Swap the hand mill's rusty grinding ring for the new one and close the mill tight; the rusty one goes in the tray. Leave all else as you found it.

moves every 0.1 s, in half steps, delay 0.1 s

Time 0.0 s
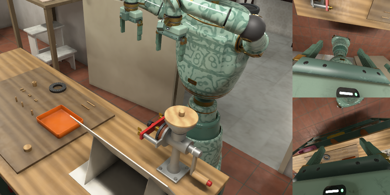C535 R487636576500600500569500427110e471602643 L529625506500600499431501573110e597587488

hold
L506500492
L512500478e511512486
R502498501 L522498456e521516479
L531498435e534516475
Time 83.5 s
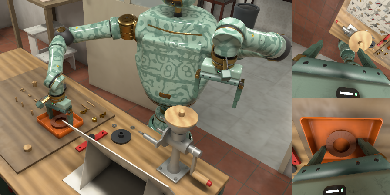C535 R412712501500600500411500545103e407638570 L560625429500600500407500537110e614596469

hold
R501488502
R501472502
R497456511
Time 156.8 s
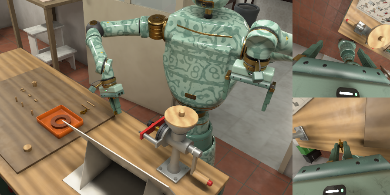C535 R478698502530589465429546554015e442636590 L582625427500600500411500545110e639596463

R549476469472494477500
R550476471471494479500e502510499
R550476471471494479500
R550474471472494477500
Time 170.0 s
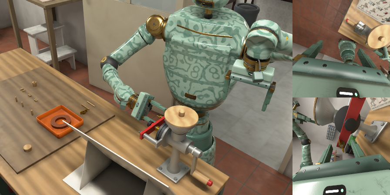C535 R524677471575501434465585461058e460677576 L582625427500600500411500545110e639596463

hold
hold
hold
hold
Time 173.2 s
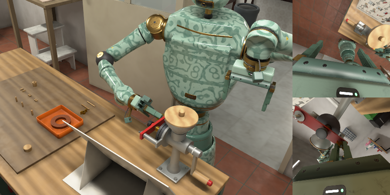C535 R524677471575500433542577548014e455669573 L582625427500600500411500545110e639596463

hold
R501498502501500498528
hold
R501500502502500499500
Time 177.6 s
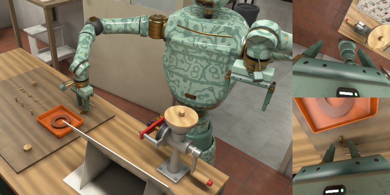C535 R435706520500600501427499569036e442631589 L582625427500600499411500545110e639596463

R500528500e500504494
R500522500500502500500e500502494
R500514500e500502494
hold
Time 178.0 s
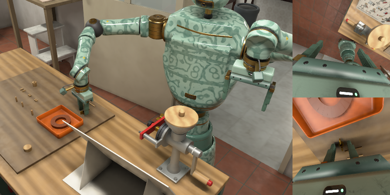C535 R434712520500600501432499573036e442633587 L582625427500600500411500545110e639596463

hold
hold
hold
hold
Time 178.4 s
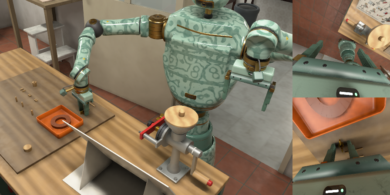C535 R434713520500600501432499573036e442633587 L582625427500600499411500545110e639596463

hold
hold
hold
hold
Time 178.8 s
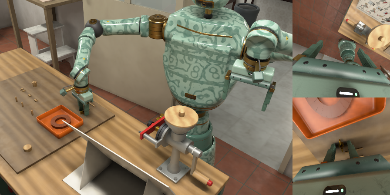C535 R434713520500600501432499573036e442633587 L582625427500600500411500545110e639596463

hold
hold
hold
hold
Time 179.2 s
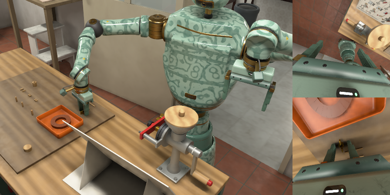C535 R434713520500600501432499573036e442633587 L582625427500600500411500545110e639596463

R500500500498500501464
hold
hold
hold
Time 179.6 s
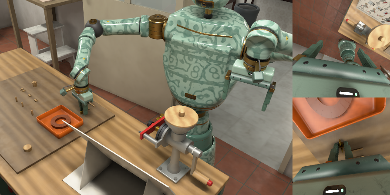C535 R434713520500600500432500573015e442633587 L582625427500600500411500545110e639596463

R502492501
R504472499499500498500
R509458489494498495500
R526456469485494490500
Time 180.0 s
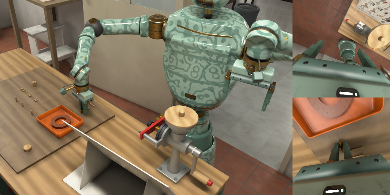C535 R435711520500600500432500573015e442632588 L582625427500600500411500545110e639596463

R545464454477492484500
R551472447472490481500
R551478446470490482500
R552478443468490482500
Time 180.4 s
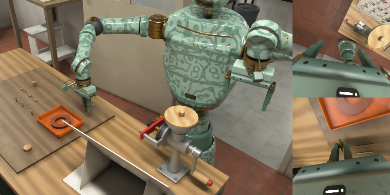C535 R443703511511598484428518567015e442631589 L582625427500600500411500545110e639596463

R552478443469490480500
R553478445469490480500
R553478445467490480500
R553478445467490480500
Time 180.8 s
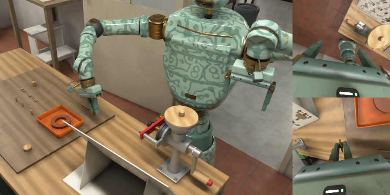C535 R454698498526590464428543555015e442634589 L582625427500600500411500545110e639596463

R553476445469490480500
R553476445469490480500e502516479
R551476447470490482500
R551476447470490482500
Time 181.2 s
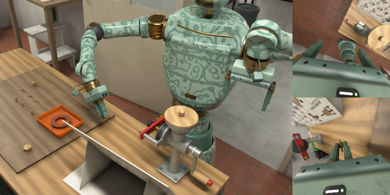C535 R464694488540576449432562539015e442637585 L582625427500600499411500545110e639596463

R551476447469490480500
R551474447469492480500
R549474448470492482500
R552474449468490482500
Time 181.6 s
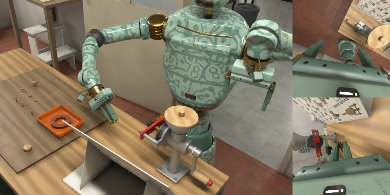C535 R477688474555554436441579515015e444644580 L582625427500600499411500545110e639596463

R550474452469490480500
R548474450469490480500
R549474452470490482500
R549474454470492482500
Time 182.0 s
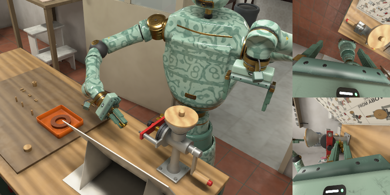C535 R488682463567529431453588491015e449656571 L582625427500600499411501545110e639596463

R546478459472492481500
R539486468475492485500
R527492478482496489500
R514496490490498495500
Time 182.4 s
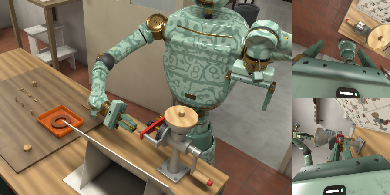C535 R497677453574505433466589469015e457667562 L582625427500600499411500545110e639596463

hold
hold
hold
hold
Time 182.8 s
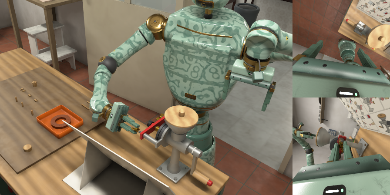C535 R499677452575500433468588464015e460669560 L582625427500600499411500545110e639596463

hold
hold
R505498496
R510498491
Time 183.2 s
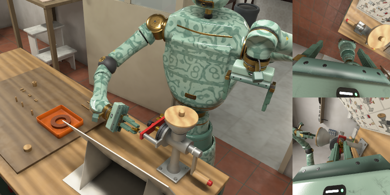C535 R499677452575500433468588465015e460669560 L582625427500600500411500545110e639596463

R513498488
R514498490
R512498492
R510498493505500496500
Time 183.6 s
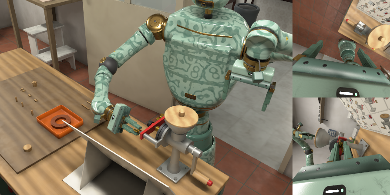C535 R501677449575500433468588465015e461669558 L582625427500600500411500545110e639596463

R507498496531500472500
R506498498560500447500
R506498498575498434500
R504498499573500435500
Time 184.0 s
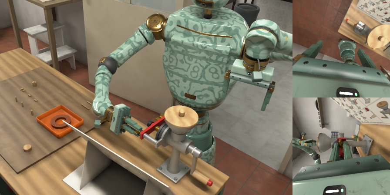C535 R502677449574501433488598487015e460668557 L582625427500600499411501545110e639596463

R502498501544500460500
R501498504
R499498504503500497500
hold
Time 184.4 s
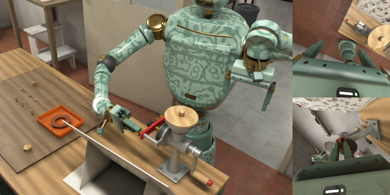C535 R502677449575500433518596521015e459666556 L582625427500600500411500545110e639596463

hold
R501498504500498500540
R501498504500498500540
R501498504500500500540
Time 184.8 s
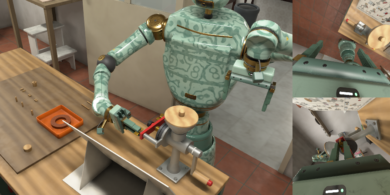C535 R502677449575501434518596522016e459665556 L582625427500600500411500545110e639596463

R501500502500500500510
R500500500
R496492501
R490480503
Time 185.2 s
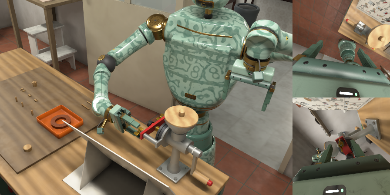C535 R502677449575501434518596522058e459665556 L582625427500600499411500545110e639596463

R493474510
R503472518
R512472519493500504500
R513470517487500512500
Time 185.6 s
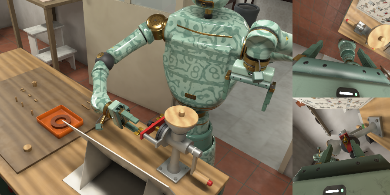C535 R501672451575501434518596522058e456663559 L582625427500600500411500545110e639596463

R504468507484500515500e489484505
R491466492482500516500e494482493
R482474480480500516500e503490482
R475492472480500516500e511498474
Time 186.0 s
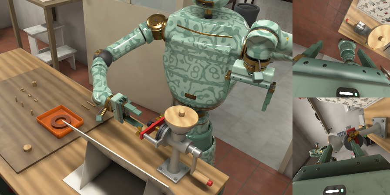C535 R502666452575501434508599510058e454660560 L582625427500600500411500545110e639596463

R478512473482500516500
R484528482482502516500
R501536502482502516500
R516536520482502516500
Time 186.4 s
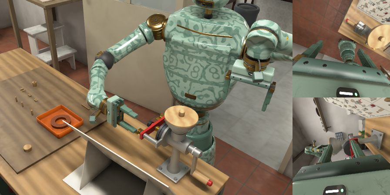C535 R498667447575500434496600496057e457661555 L582625427500600500411500545110e639596463

R529528533482500518500
R540514543482500518500
R537492539482500516500
R525474528482498516500
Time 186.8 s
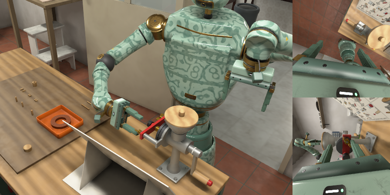C535 R503673453574500433483597481058e457666561 L582625427500600500411500545110e639596463

R509466508484498515500
R491462490482500516500
R481474478482500516500
R475492472480500516500
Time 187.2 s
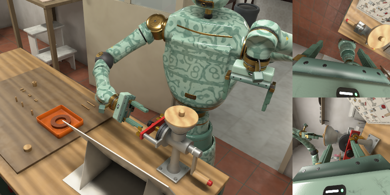C535 R506667455574501433473591470058e456665563 L582625427500600500411500545110e639596463

R479516477482500516500
R490534488482500516500
R503542503484500515500
R516546520487500514500
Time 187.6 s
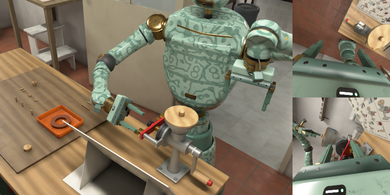C535 R501668451575500434461581456057e458666559 L582625427500600499411500545110e639596463

R525534530492502509500
R532520537499500502500
R525486528
R518468518
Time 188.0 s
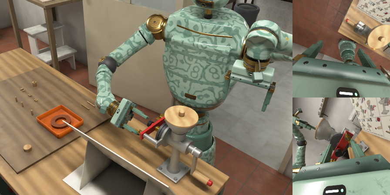C535 R506675456574500433455574450058e459671564 L582625427500600500411500545110e639596463

R502458501
R487456483
R476472474
R472490469
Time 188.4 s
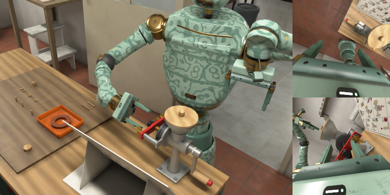C535 R507669457575501434456575451058e457668564 L582625427500600499411500545110e639596463

R478514475
R487532485
R501542502
R516544518501502502500
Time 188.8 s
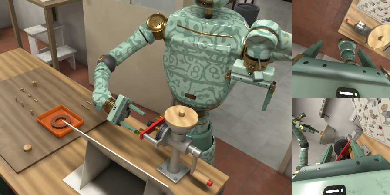C535 R502669451575500434456575450057e459668559 L582625427500600499411500545110e639596463

R527530529
R531510535
R525484528
R515466516
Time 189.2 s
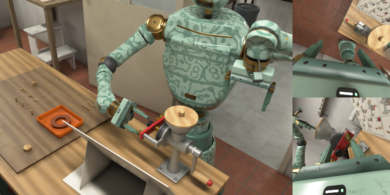C535 R506675455574500433455574450058e459671564 L582625427500600500411500545110e639596463

R500456500
R485458484
R475474472
R472494469
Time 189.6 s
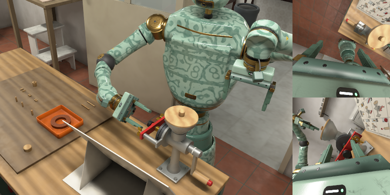C535 R506667456575501434455575451058e457667564 L582625427500600499411500545110e639596463

R481518477
R490534486
R500540500
R510538512
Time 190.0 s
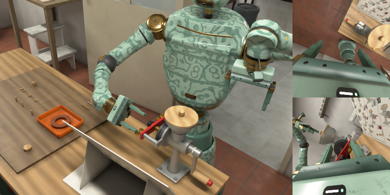C535 R502668451575500434456575450057e459668559 L582625427500600499411500545110e639596463

R518530520
R521518523
R516506518
R510502514
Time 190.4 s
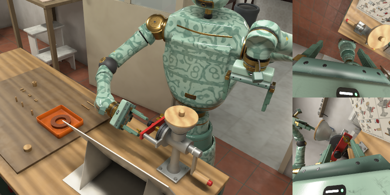C535 R505675454574500433455574450058e460671562 L582625427500600500411500545110e639596463

R500502494
R492504471
R487506464
R490504472
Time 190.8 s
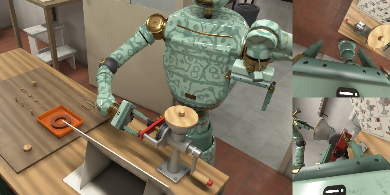C535 R505676452575500433455574450058e461671560 L582625427500600499411500545110e639596463

R494500485
R497500497
R500500500
hold
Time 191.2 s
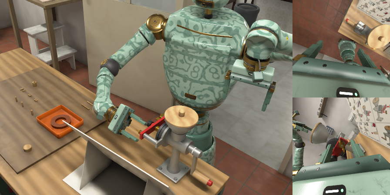C535 R503677448575500433455574450058e463671556 L582625427500600499411500545110e639596463

R500500500500500500460
R500498500500500500460
R501498502500500500460
R501498502500500500481
hold
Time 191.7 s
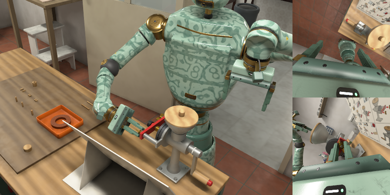C535 R503677448575501433455574451015e463671556 L582625427500600500411500545110e639596463

hold
hold
R502498501522500481500
R502498501549500454500
R501498502566500441500e487480498
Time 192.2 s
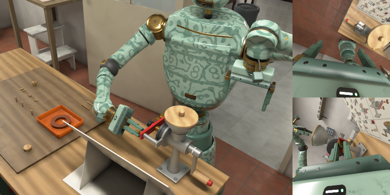C535 R503677448575501433460580456015e463670556 L582625427500600500411500545110e639596463

R501498502569500438500
R501496502569500438500
R503498503569500438500
R502496501558498448500
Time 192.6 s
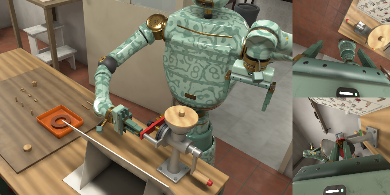C535 R503677448574500433509599511014e460667556 L582625427500600500411500545110e639596463

R501496502544498460500
R501498502527500478500
R501498502512500490500
hold
